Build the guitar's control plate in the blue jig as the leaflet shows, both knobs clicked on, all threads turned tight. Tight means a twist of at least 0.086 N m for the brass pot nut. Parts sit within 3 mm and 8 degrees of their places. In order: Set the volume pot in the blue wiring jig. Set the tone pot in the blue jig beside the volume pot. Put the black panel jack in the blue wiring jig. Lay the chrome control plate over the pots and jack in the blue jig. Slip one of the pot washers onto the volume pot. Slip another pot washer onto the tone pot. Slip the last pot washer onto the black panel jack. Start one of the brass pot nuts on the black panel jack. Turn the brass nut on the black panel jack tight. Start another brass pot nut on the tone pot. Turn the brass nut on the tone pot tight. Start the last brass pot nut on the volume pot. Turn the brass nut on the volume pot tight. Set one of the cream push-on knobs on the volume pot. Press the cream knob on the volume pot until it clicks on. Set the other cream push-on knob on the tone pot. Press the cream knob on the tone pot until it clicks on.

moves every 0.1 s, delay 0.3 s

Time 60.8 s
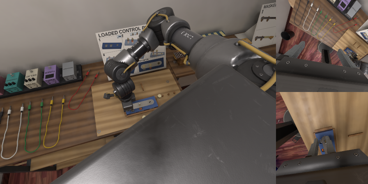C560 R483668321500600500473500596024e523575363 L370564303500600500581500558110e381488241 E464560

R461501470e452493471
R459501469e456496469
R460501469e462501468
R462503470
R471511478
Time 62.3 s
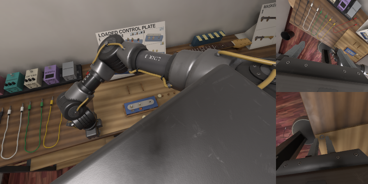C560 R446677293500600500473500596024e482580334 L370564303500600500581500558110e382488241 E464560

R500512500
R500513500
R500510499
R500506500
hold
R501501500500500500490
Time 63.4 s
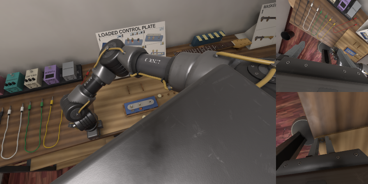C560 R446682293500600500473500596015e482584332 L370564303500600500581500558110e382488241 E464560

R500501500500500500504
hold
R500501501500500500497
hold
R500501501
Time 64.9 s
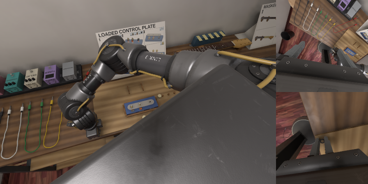C560 R446677293500600500473500596016e482581334 L370564303500600500581500558110e382488241 E464560

hold
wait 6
R501491500
R503483501
R512483508
R523488516e515489521
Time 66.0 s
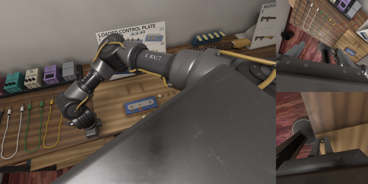C560 R446674293500600500473500596016e482579335 L370564303500600500581500558110e382488241 E464560

R530492521
R533495522
R534497522
R535498523
R536499524
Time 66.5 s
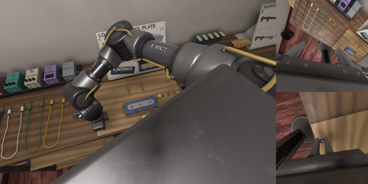C560 R458668301500600500473500596016e491574346 L370564303500600500581500558110e382488241 E464560

R537499525e536495523
R539499525e538493522
R540498526
R541498528
R540499528
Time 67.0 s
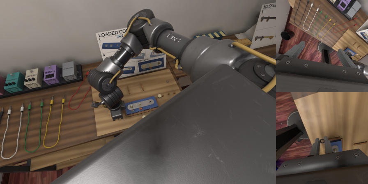C560 R477667314500600500473500596016e510572359 L370564303500600500581500558110e382488241 E464560

R539500526
R535501522
R522506514
R509510506
R502507502
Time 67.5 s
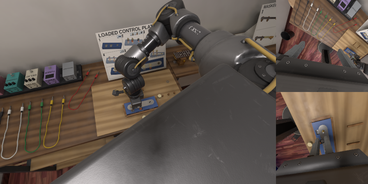C560 R497667327500600500473500596016e531570366 L370564303500600500581500558110e381488241 E464560

R499503500
hold
hold
hold
hold
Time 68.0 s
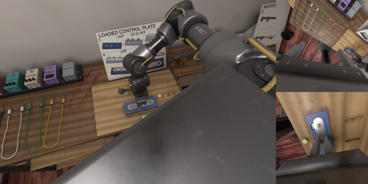C560 R501670330500600500473500596016e540572367 L370564303500600500581500558110e382488241 E464560

hold
hold
hold
hold
R501501500500500502500
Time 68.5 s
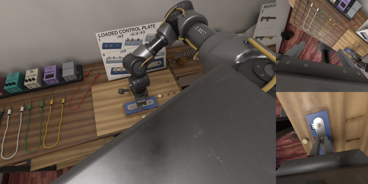C560 R500670330500600500473500596016e540572367 L370564303500600500581500558110e381488241 E464560

R501503500499500504500e510499501
R501505500499500504500e513502501
R500505500499500504500
R500506500498500505500
R501506500498500505500
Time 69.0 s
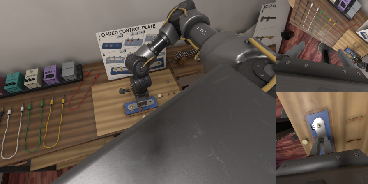C560 R501671330496600499473500596016e543572368 L370564303500600500581500558110e381488241 E464560

R501505500499500505500
R500503500499500504500
R500502500499500503500
hold
R499501499
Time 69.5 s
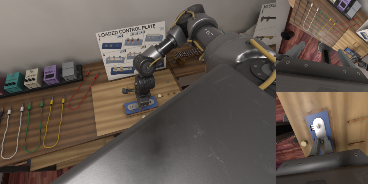C560 R501673330488599497473500596016e552575367 L370563303500600500581500558110e381488241 E464560

hold
R499501499501500499500
R498500500501500498500
R499500500501500497500
R500500500501500496505
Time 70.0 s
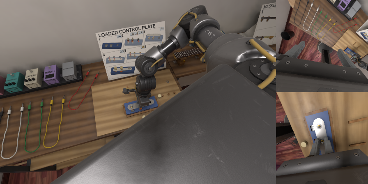C560 R501674330487599496473500596016e553575367 L370564303500600500581500558110e382488241 E464560

R500500500501500497500
hold
hold
hold
hold
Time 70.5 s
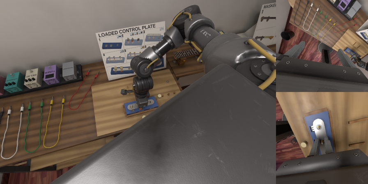C560 R500674330491600498473500596021e548575367 L370564303500600500581500558110e382488241 E464560

hold
hold
R502490500501500495500
R506481504502500491503
R518482517502500493500
R532489530e536481505
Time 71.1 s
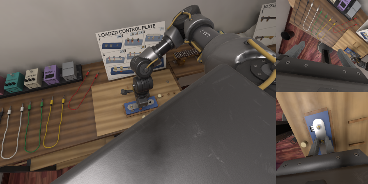C560 R501674330492600498473500596021e545574367 L370564303500600500581500558110e381488241 E464560

R541496537e554484502
R543499539e558486498
R543501539e557489494
R541501539e552487492
R540500539
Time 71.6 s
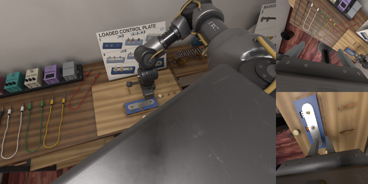C560 R512667341500600500473500596024e557566369 L370564303500600500581500558110e382488241 E464560

R539500539
R541501539
R541502538
R535510532
R525518524
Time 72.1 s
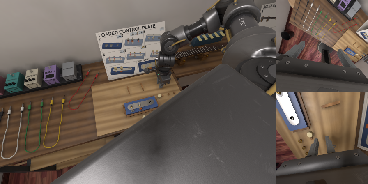C560 R537668364500600500473500596024e586560363 L370564303500600500581500558110e382488241 E464560

R514520513
R503516504e494506502
R499510500
hold
hold
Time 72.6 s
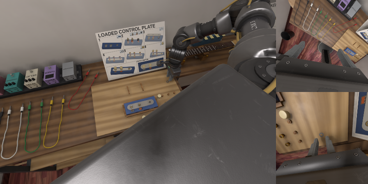C560 R550675376500600500473500596024e590562361 L370564303500600500581500558110e381488241 E464560

hold
hold
hold
hold
hold
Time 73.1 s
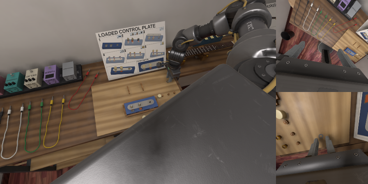C560 R550677377500600500473500596024e589562361 L370563303500600500581500558110e381488241 E464560

R498506498
R497511496
R498512497
R499510499
R500506500
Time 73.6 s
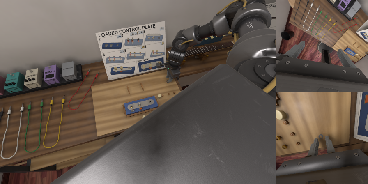C560 R549678376500600500473500596024e588564361 L370563303500600500581500558110e381488241 E464560

R500503499
R500501500500500500490
hold
hold
hold
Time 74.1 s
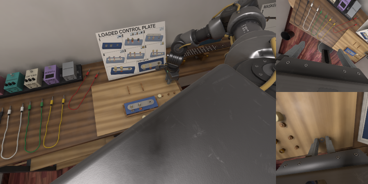C560 R549682376500600500473500596024e587565361 L370564303500600500581500558110e382488241 E464560

hold
hold
R501501499500500500504
hold
hold
R501501500500500500496
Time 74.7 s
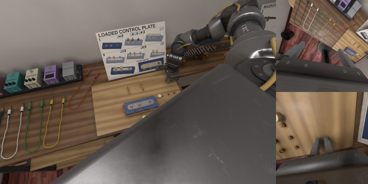C560 R549682376500600500473500596016e587565361 L370564303500600500581500558110e382488241 E464560

hold
R501500500
hold
R500499500
R500495500
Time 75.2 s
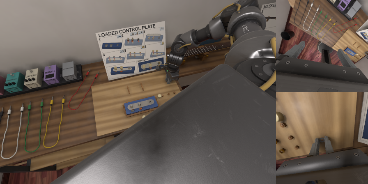C560 R549682376500600500473500596016e587565361 L370564303500600500581500558110e382488241 E464560

R500488500
R500485499
R500486499
R500490500
hold
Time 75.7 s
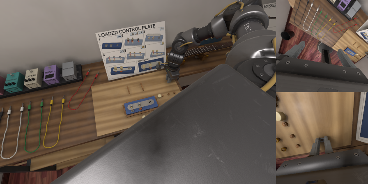C560 R549678375500600500473500596016e589563361 L370564303500600500581500558110e382488241 E464560

R499499500
hold
hold
hold
hold
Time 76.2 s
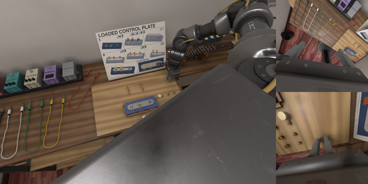C560 R549675375500600500473500596016e590562360 L370563303500600500581500558110e381488241 E464560

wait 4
R500492499
R498485497
R490485487
R482490476e493496504
R477494471
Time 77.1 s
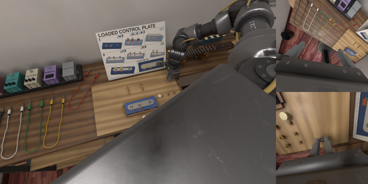C560 R549672375500600500473500596016e591560360 L370564303500600500581500558110e381488241 E464560

R475496469
R475498467
R475499467
R474500466
R473499465e468508509
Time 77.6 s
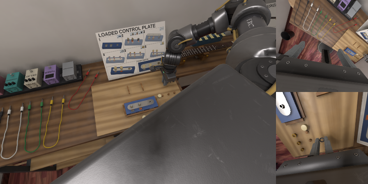C560 R538668362500600501473499596016e587560362 L370563303500600500581500558110e382488241 E464560

R473499465e464507509
R474500466e460509507
R476502469
R481504475499500500500
R488507484
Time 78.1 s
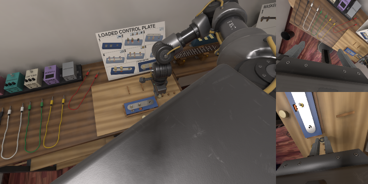C560 R524669344500600501473499596016e572565367 L370564303500600500581500558110e381488241 E464560

R496508494500500500500
R499506499
hold
hold
hold
